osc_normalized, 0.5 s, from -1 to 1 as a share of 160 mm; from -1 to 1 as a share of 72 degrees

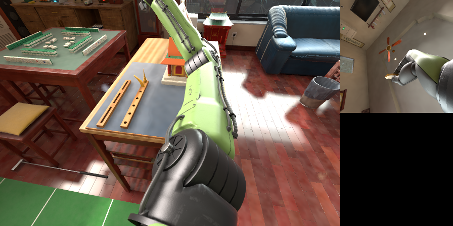R 472 -736 516, 37 -85 37, 70 51 49, 0, tips 15 38 124, 16 56 126, 6 44 68, -10 42 60. Base. Head -70 46. Camera 65 -76 472, 24 -65 -72, -94 -34 -1

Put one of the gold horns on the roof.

[-0.526, -0.069, 0.295, 0.343, -0.157, -0.184, 1.00, 0.000, 0.000, 0.000, 0.000, 0.000, 0.000, 0.000, 0.000, 0.000, 0.000, 0.000, 0.000, 0.000, 0.000, 0.000, 0.000, 0.000]
